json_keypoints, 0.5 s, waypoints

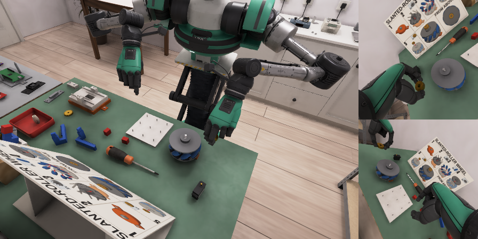R 455 -101 987, 1 1 -100, 91 42 1, 16, tips 15 25 125, 15 68 126, 6 44 74, -10 41 66, -21 39 59. L 505 205 941, 0 0 -100, -99 12 0, 22, tips 15 -28 124, 24 -64 126, 6 -65 125, -10 -42 56, -22 -41 51. Base. Camera 935 265 1408, -66 -28 -69, -42 91 4
{"right": {"points": [453.4, -102.2, 1107.2, 438.4, -108.7, 987.0, 470.9, -93.5, 987.5], "thumb": [15.2, 25.1, 124.8], "index": [15.0, 68.4, 125.7], "middle": [6.2, 43.8, 74.1], "ring": [-10.0, 40.7, 65.5], "little": [-20.9, 39.3, 59.4]}, "left": {"points": [505.1, 205.9, 1061.5, 483.8, 208.0, 941.6, 525.6, 202.8, 941.4], "thumb": [14.6, -27.7, 124.4], "index": [23.8, -64.3, 125.9], "middle": [6.4, -65.4, 125.1], "ring": [-10.0, -42.5, 56.1], "little": [-21.9, -41.0, 51.4]}, "base": [0.0, 0.0, 0.000]}

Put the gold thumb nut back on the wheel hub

{"right": {"points": [452.9, -103.2, 1107.2, 438.5, -108.6, 986.9, 470.7, -93.1, 987.6], "thumb": [15.4, 25.9, 123.9], "index": [14.7, 68.1, 125.7], "middle": [6.1, 43.3, 73.8], "ring": [-10.0, 40.6, 64.7], "little": [-21.4, 39.3, 58.8]}, "left": {"points": [512.3, 136.0, 1061.5, 498.5, 133.4, 941.6, 525.4, 139.6, 941.5], "thumb": [16.7, -47.8, 118.5], "index": [22.0, -53.7, 122.7], "middle": [6.1, -56.4, 121.9], "ring": [-10.1, -42.2, 56.4], "little": [-21.0, -39.9, 52.9]}}
